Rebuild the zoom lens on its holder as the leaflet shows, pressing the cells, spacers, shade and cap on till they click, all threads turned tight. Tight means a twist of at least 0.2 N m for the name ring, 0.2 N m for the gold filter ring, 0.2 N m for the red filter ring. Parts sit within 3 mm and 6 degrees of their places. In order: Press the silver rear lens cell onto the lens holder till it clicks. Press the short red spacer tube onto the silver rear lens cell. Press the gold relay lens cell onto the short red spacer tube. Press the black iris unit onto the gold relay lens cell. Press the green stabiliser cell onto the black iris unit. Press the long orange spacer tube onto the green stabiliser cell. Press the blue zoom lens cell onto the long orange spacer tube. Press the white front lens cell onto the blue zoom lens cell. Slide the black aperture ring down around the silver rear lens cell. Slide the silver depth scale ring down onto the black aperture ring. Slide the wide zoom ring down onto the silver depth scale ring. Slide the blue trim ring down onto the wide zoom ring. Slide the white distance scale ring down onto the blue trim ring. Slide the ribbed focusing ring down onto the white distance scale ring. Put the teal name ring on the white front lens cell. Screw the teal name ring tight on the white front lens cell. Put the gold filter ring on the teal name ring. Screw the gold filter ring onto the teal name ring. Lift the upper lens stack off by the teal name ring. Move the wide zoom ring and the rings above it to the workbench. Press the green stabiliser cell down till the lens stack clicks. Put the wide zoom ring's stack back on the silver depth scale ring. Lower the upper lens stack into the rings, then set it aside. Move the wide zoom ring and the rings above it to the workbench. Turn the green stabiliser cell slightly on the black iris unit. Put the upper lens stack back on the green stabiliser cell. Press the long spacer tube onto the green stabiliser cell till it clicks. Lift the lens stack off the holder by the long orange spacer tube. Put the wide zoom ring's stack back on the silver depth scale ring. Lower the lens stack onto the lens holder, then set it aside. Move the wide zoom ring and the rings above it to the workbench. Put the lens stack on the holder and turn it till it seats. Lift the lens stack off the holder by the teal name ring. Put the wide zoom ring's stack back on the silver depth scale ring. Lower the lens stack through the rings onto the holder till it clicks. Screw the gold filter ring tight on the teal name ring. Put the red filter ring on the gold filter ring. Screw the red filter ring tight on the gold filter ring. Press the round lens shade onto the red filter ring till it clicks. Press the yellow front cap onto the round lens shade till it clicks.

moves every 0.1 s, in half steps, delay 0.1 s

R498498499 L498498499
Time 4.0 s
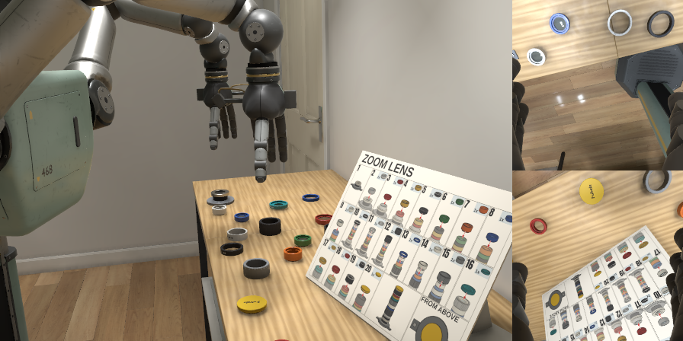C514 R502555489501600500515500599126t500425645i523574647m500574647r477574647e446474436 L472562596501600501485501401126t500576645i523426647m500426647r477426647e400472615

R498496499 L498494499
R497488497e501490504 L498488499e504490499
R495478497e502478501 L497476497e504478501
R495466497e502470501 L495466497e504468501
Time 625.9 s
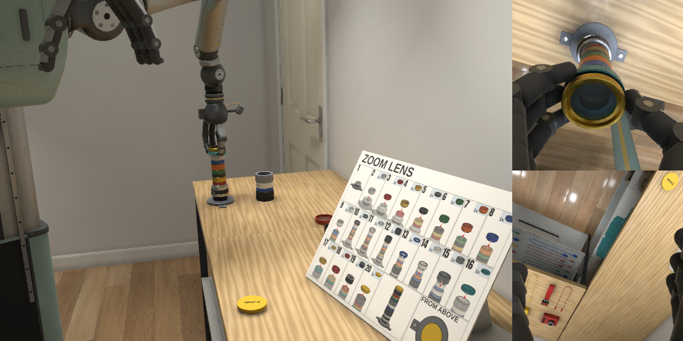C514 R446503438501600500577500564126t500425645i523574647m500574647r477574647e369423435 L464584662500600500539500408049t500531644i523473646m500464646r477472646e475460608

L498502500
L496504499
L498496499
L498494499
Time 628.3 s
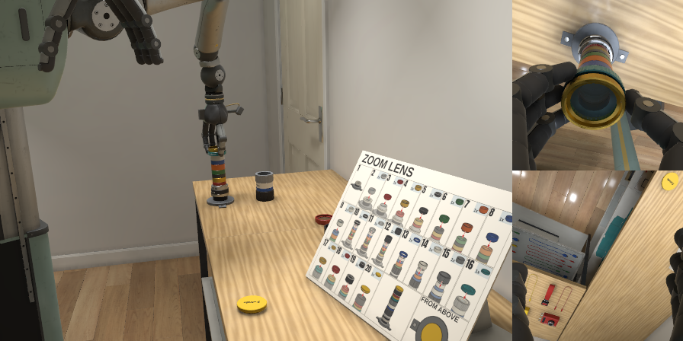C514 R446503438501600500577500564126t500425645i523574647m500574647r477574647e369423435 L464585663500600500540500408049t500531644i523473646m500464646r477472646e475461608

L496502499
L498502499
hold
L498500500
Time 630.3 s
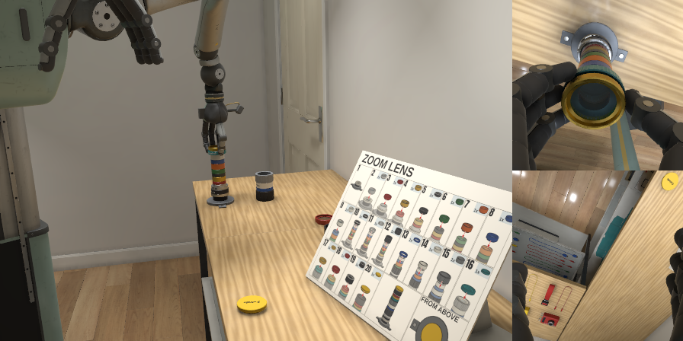C514 R446502438501600500577500564126t500425645i523574647m500574647r477574647e369423435 L464584662500600500540500408049t500531644i523473646m500464646r477472646e475460608

hold
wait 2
L496496501
hold
hold
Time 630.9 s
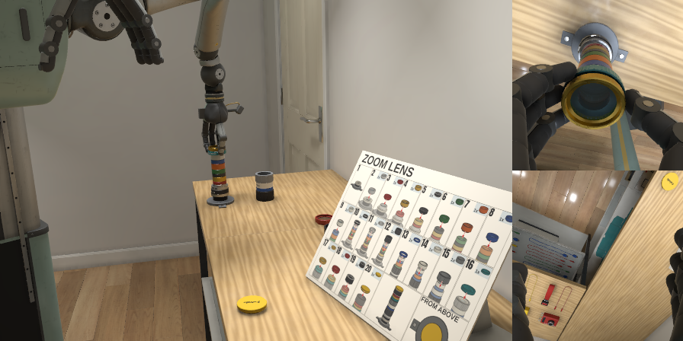C514 R446503438501600500577500564126t500425645i523574647m500574647r477574647e369423435 L464584662500600500540500408049t500531644i523473646m500464646r477471646e475460608

hold
hold
L496496499
L495496497
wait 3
L496498501
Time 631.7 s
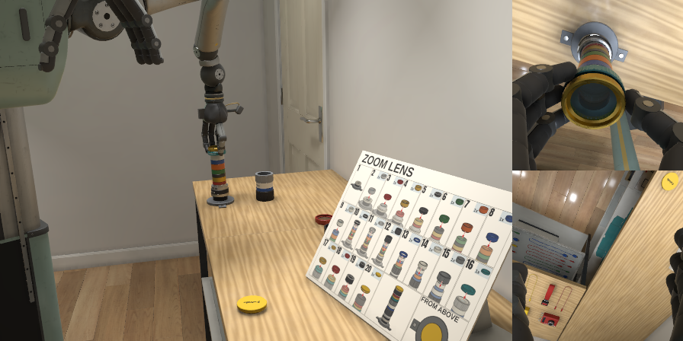C514 R446503438501600500577500564126t500425645i523574647m500574647r477574647e369423435 L464584662500600500540500408049t500531644i523473646m500464646r477471646e475460608

L496502501
L496504499
L496504499
L496502501
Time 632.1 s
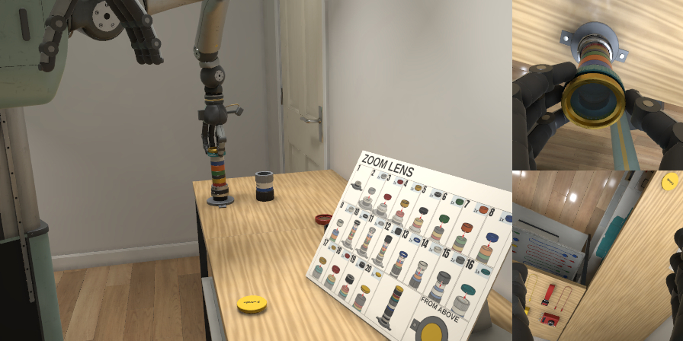C514 R446503438501600500577500564126t500425645i523574647m500574647r477574647e369423435 L464585662500600500540500408049t500531644i523473646m500464646r477471646e475461608

L498502500
L498502500
hold
hold
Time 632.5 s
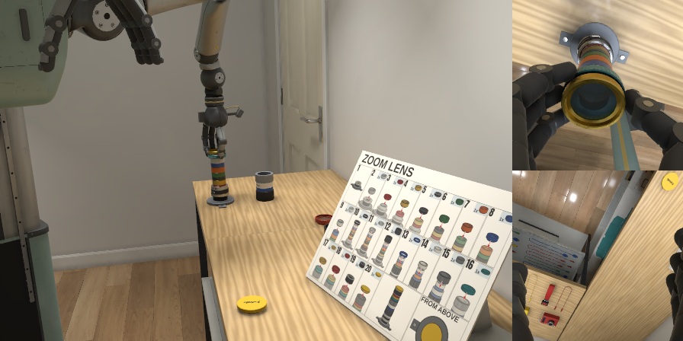C514 R446503438501600500577500564126t500425645i523574647m500574647r477574647e369423435 L464587662500600500540500408049t500531644i523473646m500464646r477471646e475462609

hold
hold
L499496502
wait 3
L496496501
L496498501
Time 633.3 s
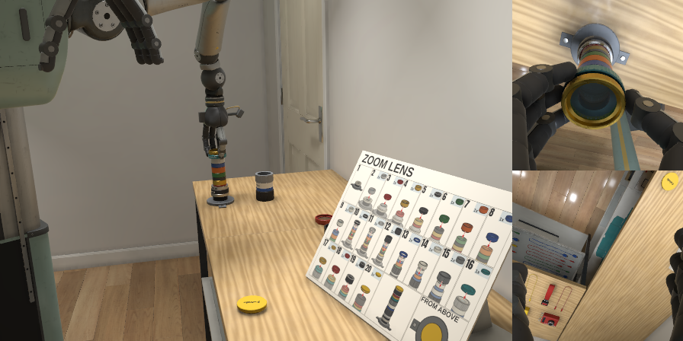C514 R446503438501600500577500564126t500425645i523574647m500574647r477574647e369423435 L464587663500600500540500408049t500531644i523473646m500464646r477471646e475463609

L496500501
L498502500
hold
L496496499
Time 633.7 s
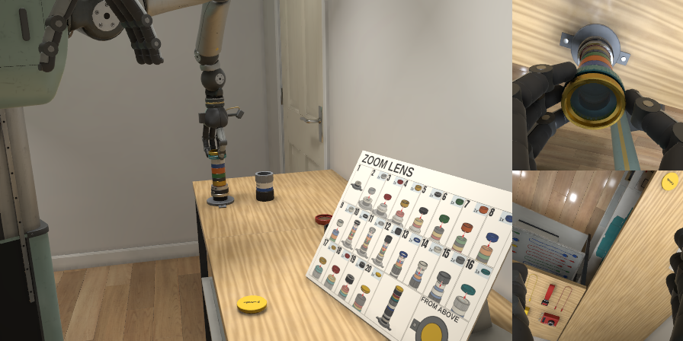C514 R446503438501600500577500564126t500425645i523574647m500574647r477574647e369423435 L464587663500600500540500408049t500531644i523473646m500464646r477471646e475463609

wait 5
L498500500
L498502500
L498502499
hold
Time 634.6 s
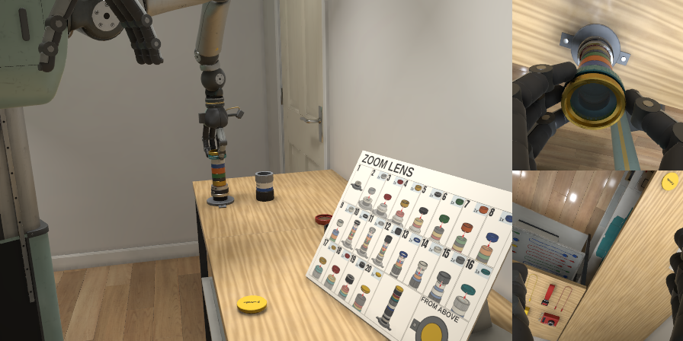C514 R446503438501600500577500564126t500425645i523574647m500574647r477574647e369423435 L464587663500600500540500408049t500531644i523473646m500464646r477471646e475463609

hold
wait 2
L496504499
L496508499
L498508499500500500500
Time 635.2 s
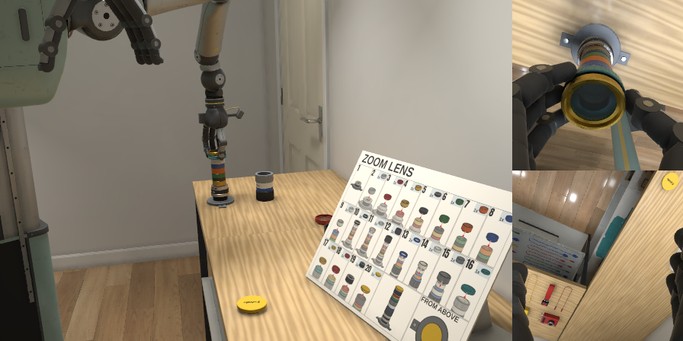C514 R446503438501600500577500564126t500425645i523574647m500574647r477574647e369423435 L464588663500600500540500408049t500531644i523473646m500464646r477471646e475464609

hold
hold
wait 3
L495510497
L497512497
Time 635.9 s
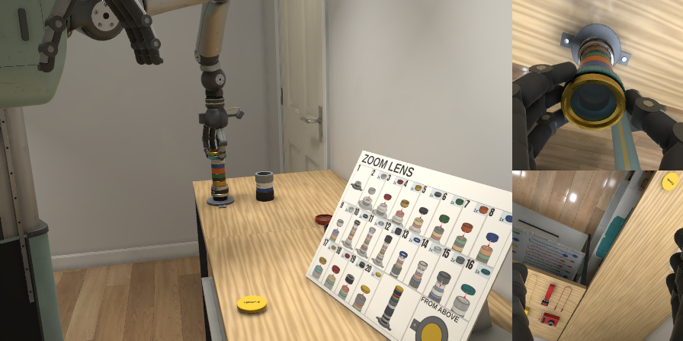C514 R446503438501600500577500564126t500425645i523574647m500574647r477574647e369423436 L464588663500600500540500408049t500531644i523473646m500464646r477472646e475464609

L497512497
hold
hold
hold
hold
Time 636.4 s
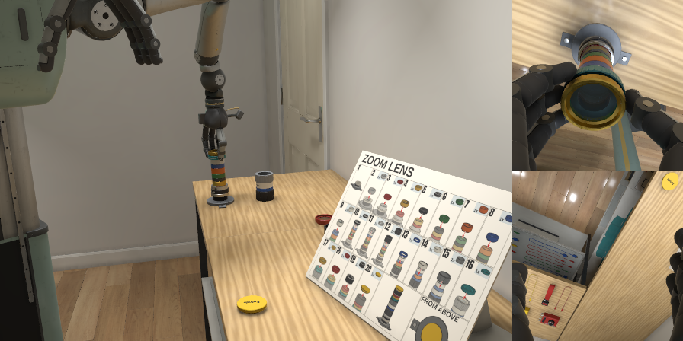C514 R446503438501600500577500564126t500425645i523574647m500574647r477574647e369423436 L464588663500600501540501408049t500530644i523473646m500464646r477471646e475464609

L495512497
L495514497
hold
L497514497
hold
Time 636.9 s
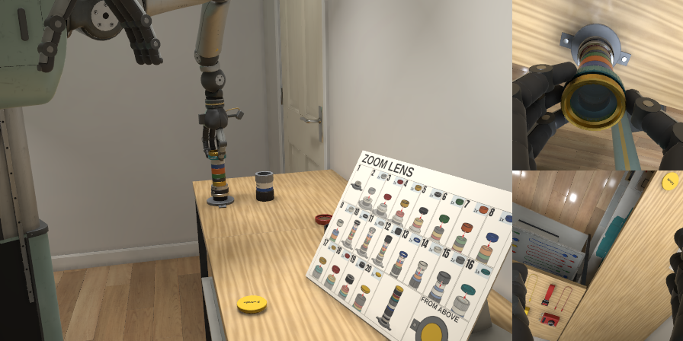C514 R446503437501600500577500564126t500425645i523574647m500574647r477574647e369423436 L464588662500600501540501408049t500531644i523473646m500464646r477472646e475464609

hold
Li500511498
hold
hold
L497512497
hold
hold
L497510497
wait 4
L499512496
hold
hold
hold
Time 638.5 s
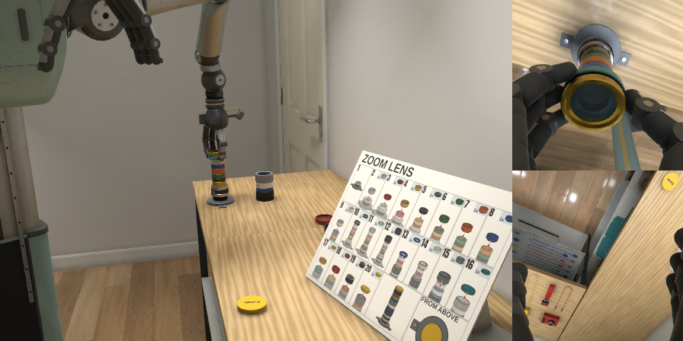C514 R446503438501600500577500564126t500425645i523574647m500574647r477574647e369423436 L464588662500600501540501408049t500531644i523473646m500464646r477472646e475464609

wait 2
L498510499500494500500
L498510499500488500500
L498510499498484499500
L498510499498484499500
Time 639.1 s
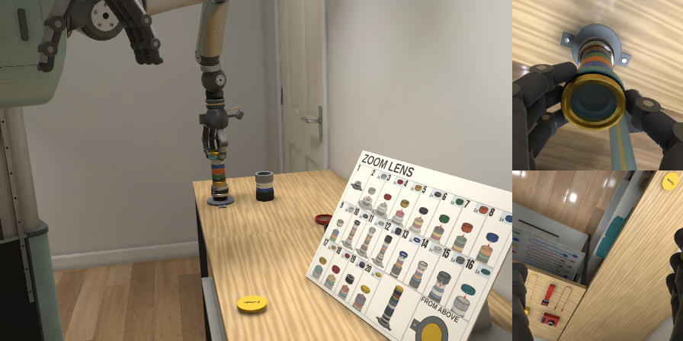C514 R446503438501600500577500564126t500425645i523574647m500574647r477574647e369423436 L464588662500600501544502410049t500531644i523473646m500464646r477472646e475463609

L498510499498484500500
L498510499500484500500
L498510499500482498500
L497510497498482499500
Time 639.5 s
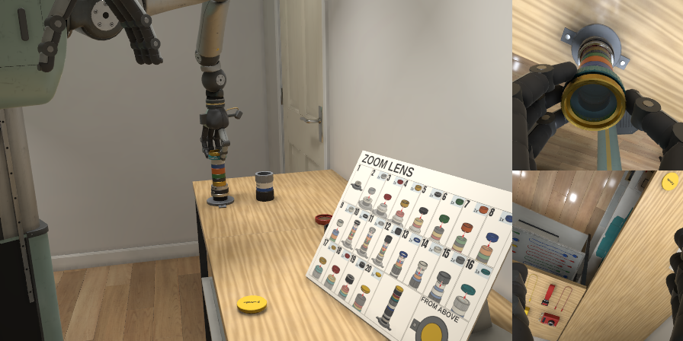C514 R446503438501600500577500564126t500425645i523574647m500574647r477574647e369423436 L464588663500600501554501416049t500531644i523473646m500464646r477472646e475463609

L498510499498484500500
L498510499500484500500
hold
hold
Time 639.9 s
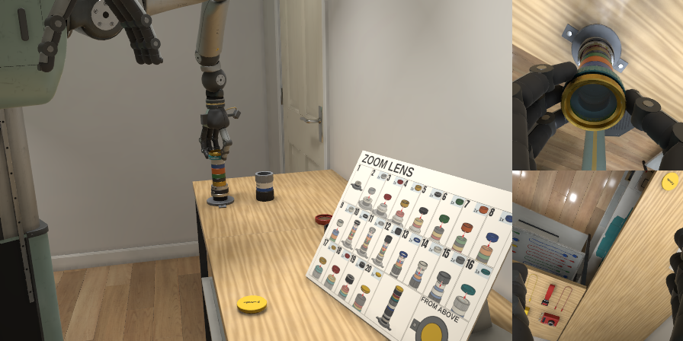C514 R446503438501600500577500564126t500425645i523574647m500574647r477574647e369423436 L464588663500600501562501422049t500531644i523473646m500464646r477472646e475463609

hold
L498508499498482499500
L498508499498466499500
L498508499500460500500
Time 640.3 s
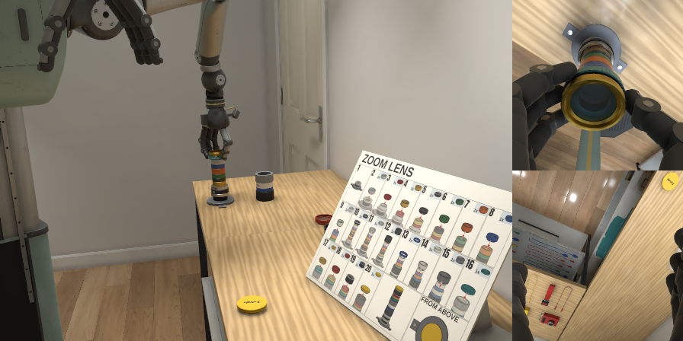C514 R446503438501600500577500564126t500425645i523574647m500574647r477574647e369423436 L464588663500600501568501427049t500531644i523473646m500464646r477472646e475463609

L497506497500458500500
L495506497498458500500
L496508499498462499500
L496508499500476498500
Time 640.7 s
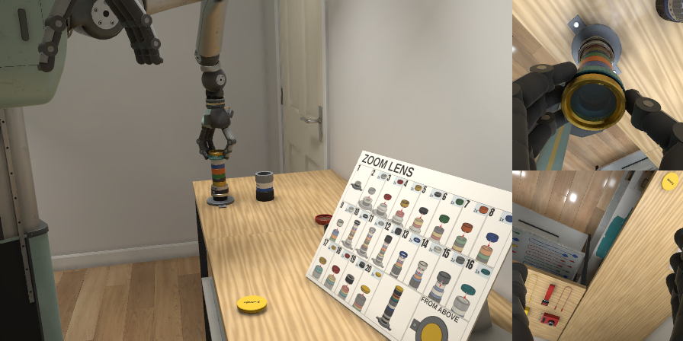C514 R446503438501600500577500564126t500425645i523574647m500574647r477574647e369423436 L464588663500600501587501450049t500531644i523473646m500464646r477472646e474462610

hold
hold
hold
hold
hold
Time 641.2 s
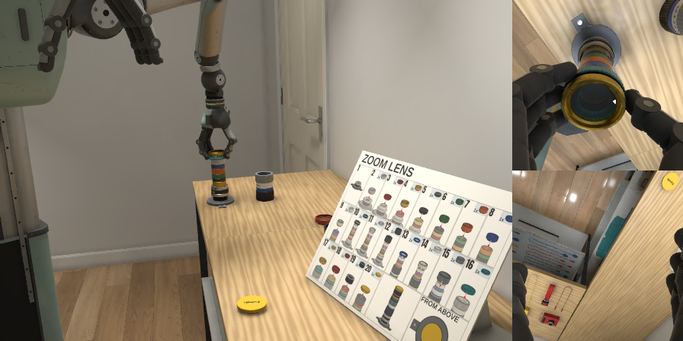C514 R446503438501600500577500564126t500425645i523574647m500574647r477574647e369423436 L464588663500600501591500459049t500531644i523473646m500464646r477472646e474462610

hold
L497506497498482500500
L498506499498466500500
L498506499500460500500
L497504497500460500500
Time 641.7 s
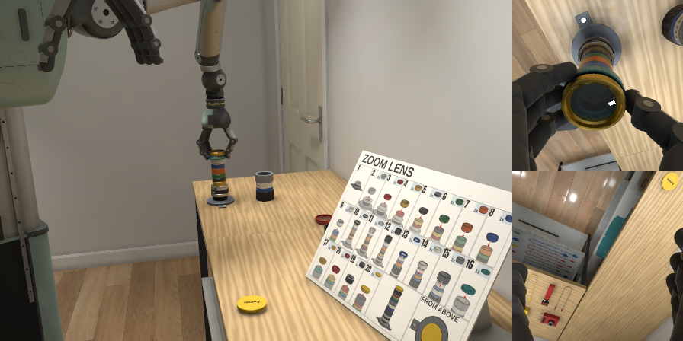C514 R446503438501600500577500564126t500425645i523574647m500574647r477574647e369423436 L464588663500600501596500471049t500531644i523473646m500464646r477472646e473461610

L495504497500458498500
L496506499500460498500
L498506499500476500500
L497504497
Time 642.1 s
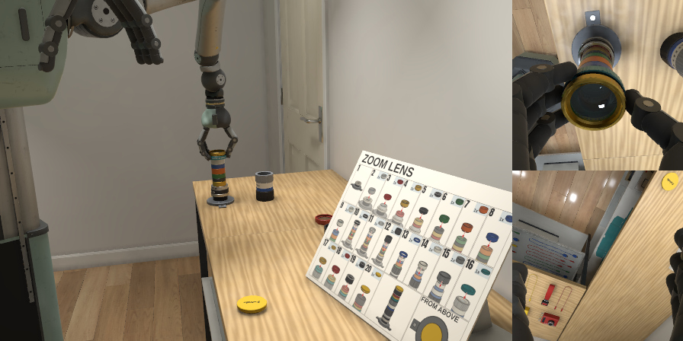C514 R446503438501600500577500564126t500425645i523574647m500574647r477574647e369423436 L464588663500600501600500500049t500531644i523473646m500464646r477472646e473460611

hold
hold
L496506499498482499500
L496506499498466499500
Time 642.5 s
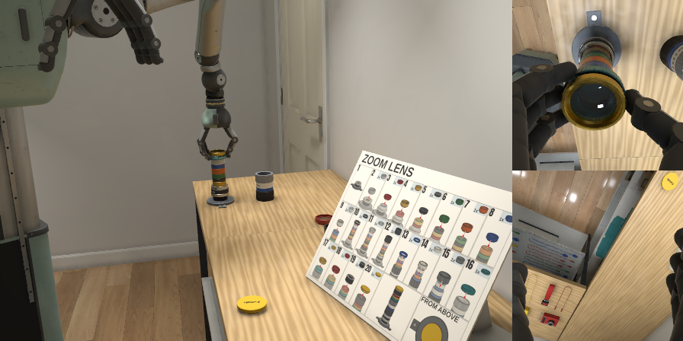C514 R446503438501600500577500564126t500425645i523574647m500574647r477574647e369423435 L464588663500600501600500505049t500531644i523473646m500464646r477472646e472460611

L496506499500460500500
L496506499500458500500
L496506499500458500500
L496506499500462500500
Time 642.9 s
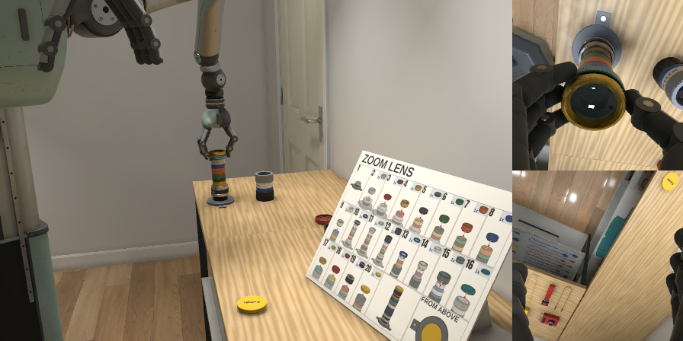C514 R446503438501600500577500564126t500425645i523574647m500574647r477574647e369423435 L464588664500600501594500534049t500531644i523474646m500464646r477472646e471460612

L496506499500476500500
hold
hold
L498506499500482498500
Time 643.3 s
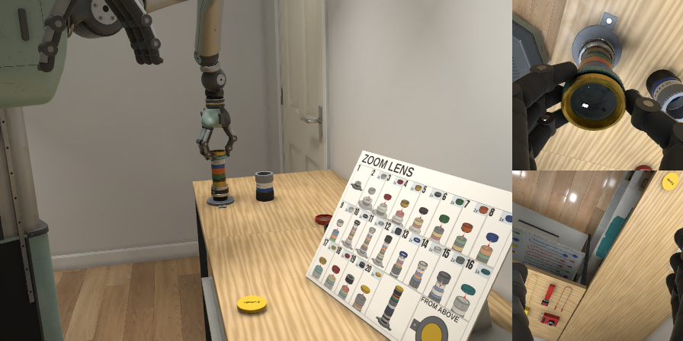C514 R446503438501600500577500564126t500425645i523574647m500574647r477574647e369423435 L464588664500600501589500546049t500531644i523473646m500464646r477472646e471459612

L498506499500466498500
L496506499500460500500
L495506497500460500500
L497506497500458500500
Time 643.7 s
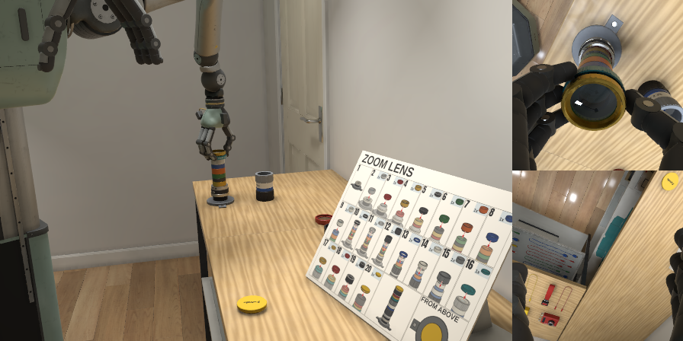C514 R446503438501600500577500564126t500425645i523574647m500574647r477574647e369423436 L464588664500600501576500565049t500531644i523474646m500464646r477472646e470458613

L495506497500460500500
L495506497500476498500
hold
hold
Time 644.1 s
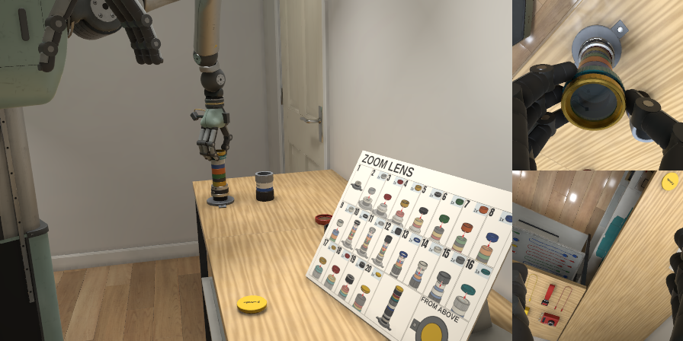C514 R446503438501600500577500564126t500425645i523574647m500574647r477574647e369423436 L464588664500600501560499580049t500531644i523474646m500464646r477472646e469457614

L497506497498498500500
hold
hold
hold
L497506497500482500500e493498506
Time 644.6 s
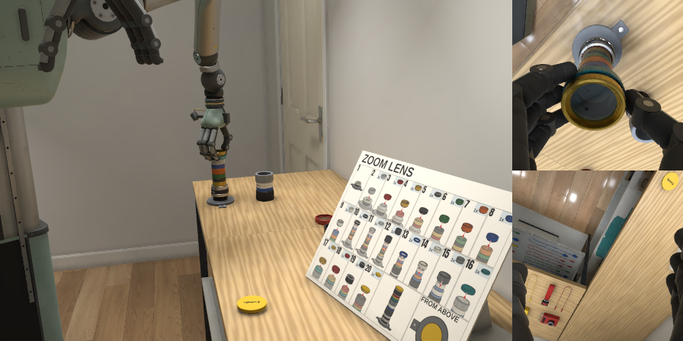C514 R446503438501600500577500564126t500425645i523574647m500574647r477574647e369423435 L464588664500600500560500580049t500531644i523473646m500464646r477472646e469457614

L497506497500466500500
L495506497500460500500
L495506497500460500500
L497506497500460500500
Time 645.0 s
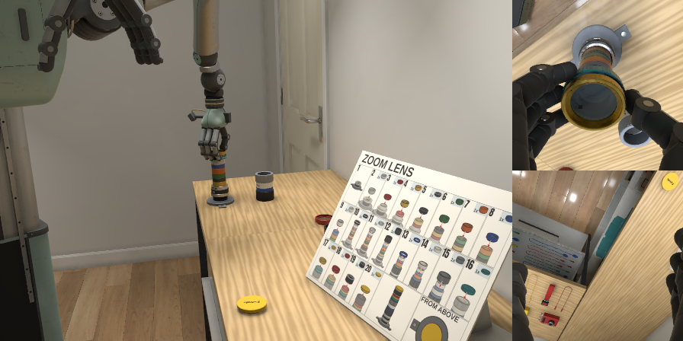C514 R446503438501600500577500564126t500425645i523574647m500574647r477574647e369423435 L464588664500600501543500590049t500531644i523474646m500464646r477472646e467456615

L497506497500462500500
L495506497500474500500
hold
hold
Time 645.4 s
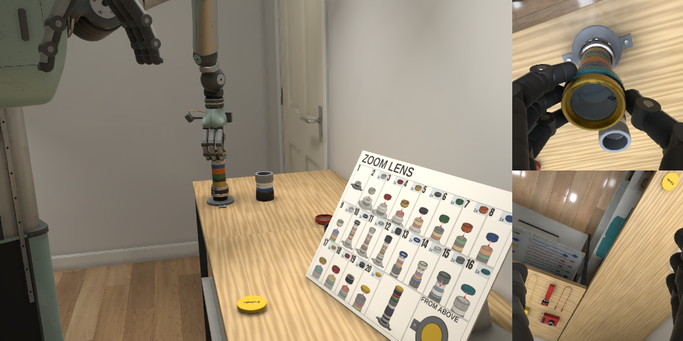C514 R446503438501600500577500564126t500425645i523574647m500574647r477574647e369423436 L464588664500600501521499598049t500531644i523474646m500464646r477472646e465455616

hold
hold
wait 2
L497504497500482500500
L497504497500466500500
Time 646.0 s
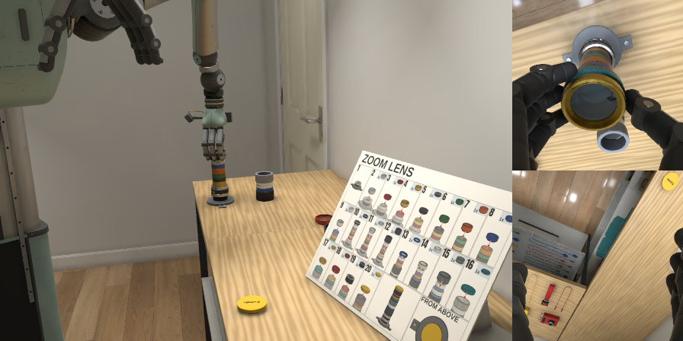C514 R446503438501600500577500564126t500425645i523574647m500574647r477574647e369423436 L464588664500600501517499599049t500531644i523474646m500464646r477472646e465455616

L497506497500460500500
L497504497500462500500
L497504497500470500500
L497504497500480500500
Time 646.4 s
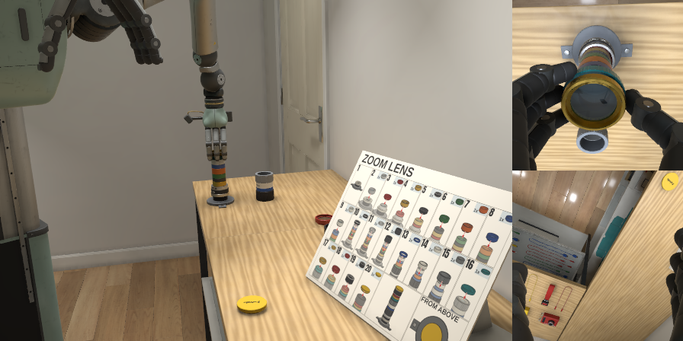C514 R446502438501600500577500564126t500425645i523574647m500574647r477574647e369423436 L463588664500600501490499600049t500531644i523474646m500464646r477472646e463453617

L497504497500484500500
L497504497500486500500
L497504497500486500500
L497504497500486500500
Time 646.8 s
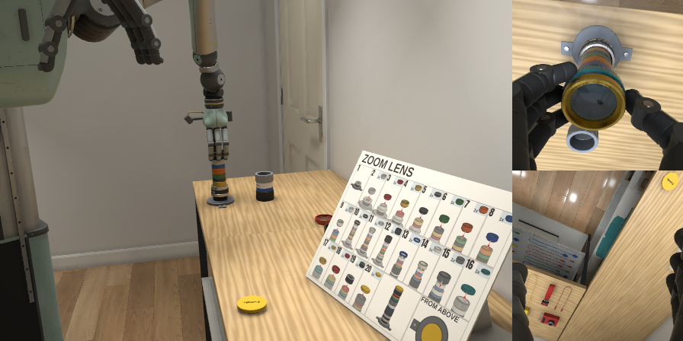C514 R446503438501600500577500564126t500425645i523574647m500574647r477574647e369423436 L463588664500600501479499598049t500531644i523474646m500464646r477472646e462453618

hold
hold
hold
L497506497500482500500
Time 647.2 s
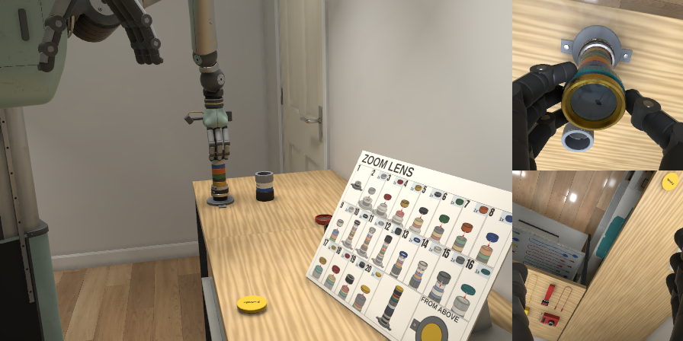C514 R446503438501600500577500564126t500425645i523574647m500574647r477574647e369423436 L463588664500600501475499597049t500531644i523474646m500464646r477472646e462452618

L497506497500466500500
L497506497500460500500
L497506497500460500500
L497506497500468500500
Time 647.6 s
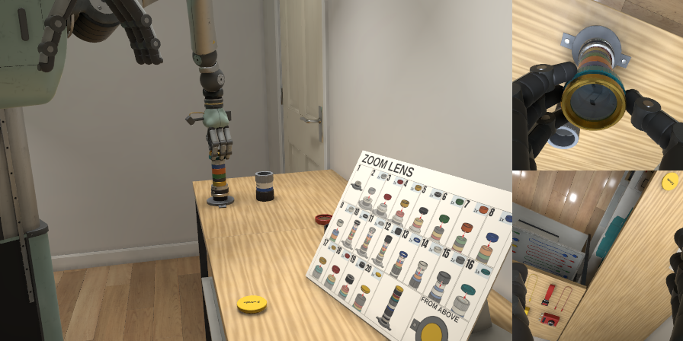C514 R446503438501600500577500564126t500425645i523574647m500574647r477574647e369423436 L463588663500600501456499590049t500531644i523474646m500464646r477471646e460452619

L497506497500480500500
L497506497498486500500
L497506497498486500500
L497506497500486500500
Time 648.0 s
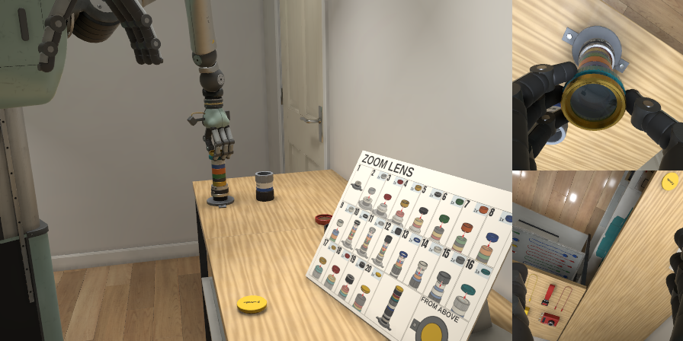C514 R446503438501600500577500564126t500425645i523574647m500574647r477574647e369423436 L463588663500600500441500580049t500531644i523474646m500464646r477472646e458451620

L497506497500486500500
hold
hold
hold
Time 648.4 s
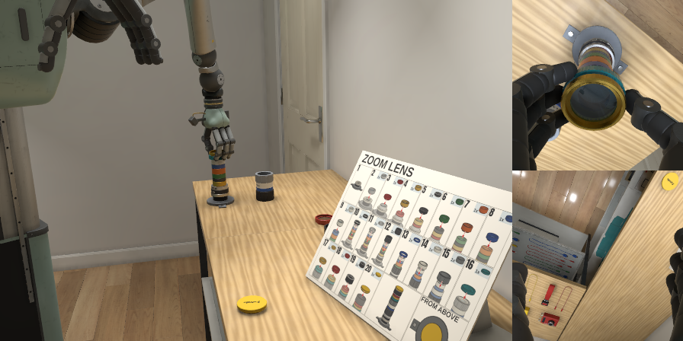C514 R446503438501600500577500564126t500425645i523574647m500574647r477574647e369423436 L463588663500600500435500576049t500531644i523474646m500464646r477472646e457451621

L497506497500482500500t500474492
L497506497500466500500
L497506497500460502500
L499506496500460502500
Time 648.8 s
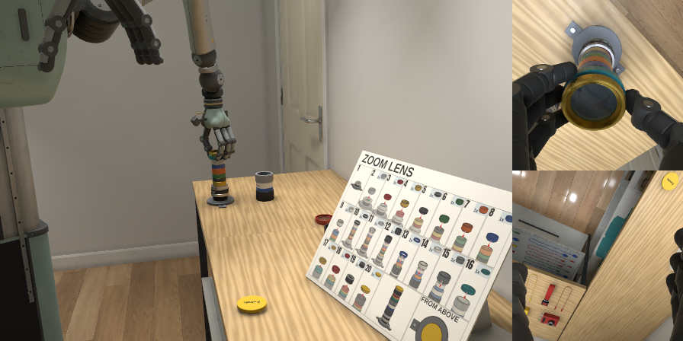C514 R446503438501600500577500564126t500425645i523574647m500574647r477574647e369423436 L463588663501600501426500567049t500531644i523474646m500464646r477472646e456450621

L499506496500460500500
L497506497498462500500
L498506499498474500500
hold
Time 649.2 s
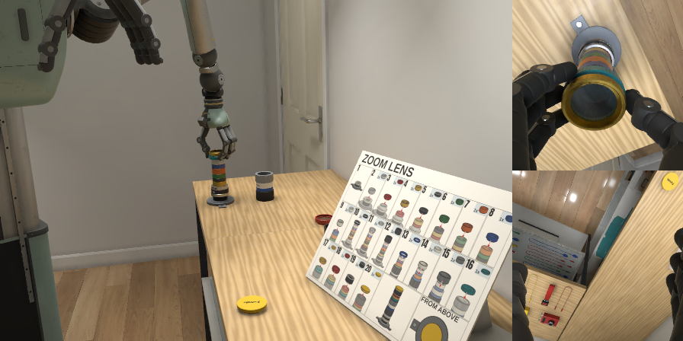C514 R446503438501600500577500564126t500425645i523574647m500574647r477574647e369423436 L463588663500600500409500542049t500531644i523474646m500464646r477472646e453449623

hold
L497506497500484500500
L499506496500466500500
L499504496500460500500
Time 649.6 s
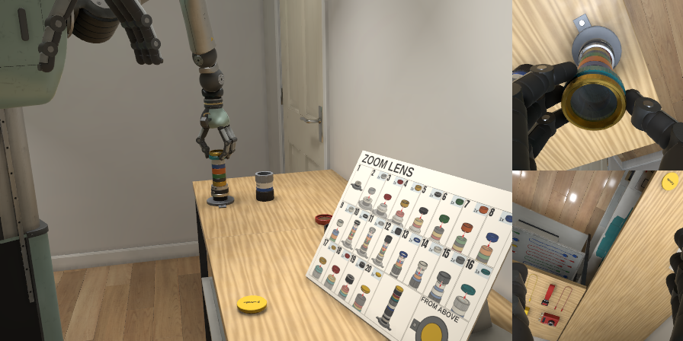C514 R446503438501600500577500564126t500425645i523574647m500574647r477574647e369423436 L463588663500600501405500532049t500531644i523474646m500464646r477472646e452449623

L499504496500460500500
L499506496500460500500
L499506496498462500500
L497504497498476500500
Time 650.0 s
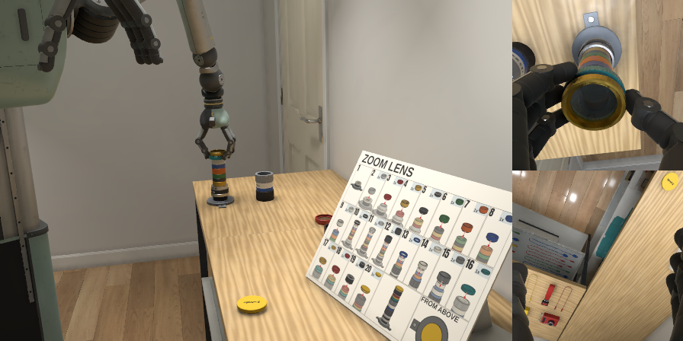C514 R446502438501600500577500564126t500425645i523574647m500574647r477574647e369423436 L463587663501600501400501507049t500531644i523474646m500464646r477472646e448448625

hold
hold
L500506498500482502500
L499506496500466502500
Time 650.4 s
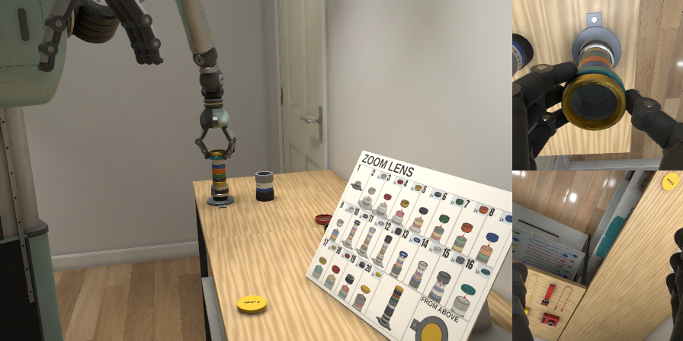C514 R446503438501600500577500564126t500425645i523574647m500574647r477574647e369423436 L463587663500600501400500495049t500531644i523474646m500464646r477472646e447448626

L499506496500460500500
L500506498498458500500
L500506498498460500500
L499506496500462500500e495508505
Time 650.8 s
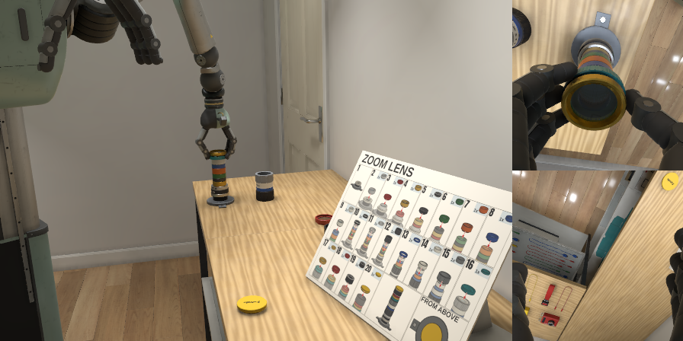C514 R446503438501600500577500564126t500425645i523574647m500574647r477574647e369423436 L464587663500600501405500469049t500531644i523474646m500464646r477472646e444448627

L499506496500474500500
hold
hold
hold
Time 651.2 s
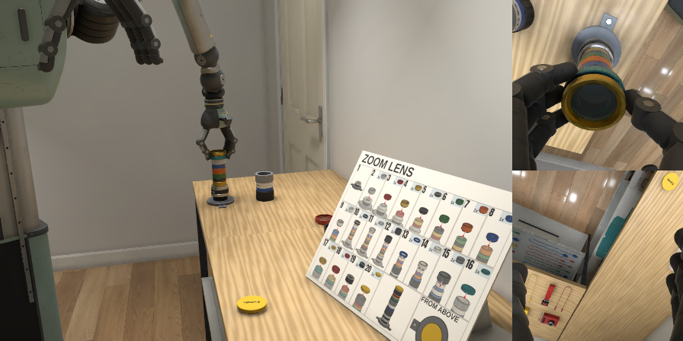C514 R446503438501600500577500564126t500425645i523574647m500574647r477574647e369423436 L464587663500600501412501453049t500531644i523474646m500464646r477472646e443448628

L498506499t500487497i500506499m500509499r500507499
L498502499t500501500i500501500m500501500r500501500
Li500499500m500499500r500499500
hold
Lt500499500i500499500m500499500r500499500
Lt500501500i500498500m500499500r500499500
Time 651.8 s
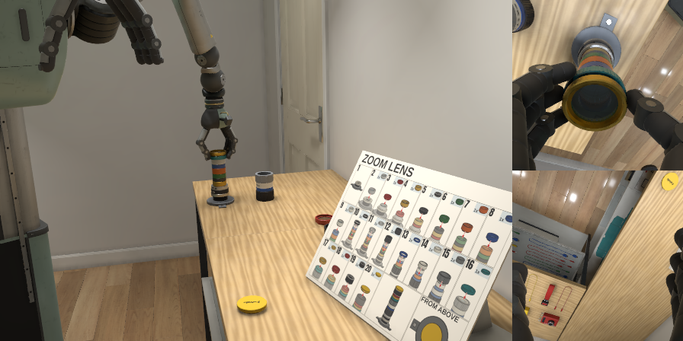C514 R446503438500600500577500564126t500425645i523574647m500574647r477574647e369423436 L464588663500600501412500453053t500533644i523472646m500462646r477470646e442448628

Lt500504500i500494500m500495500r500495500
Lt500509500i500486500m500491500r500488500
Lt500509500m500493500r500488500
Lt500506500i500492500m500497500r500493500
Li500498500r500499500
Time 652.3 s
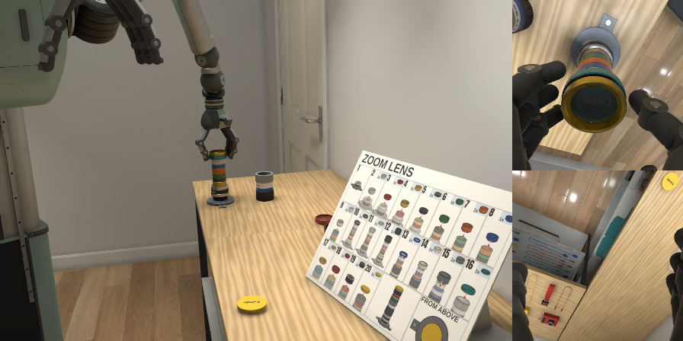C514 R446502438501600500577500564126t500425645i523574647m500574647r477574647e369423436 L464588662500600501412500453066t500539645i523462646m500456646r477461647e443448628

L496498501500508500500t500502500i500498500r500499500
L495498503500542500500t500504500i500497500m500498500r500497500
L495498505500578498500m500499500r500497500
L497498505498596500500m500500501
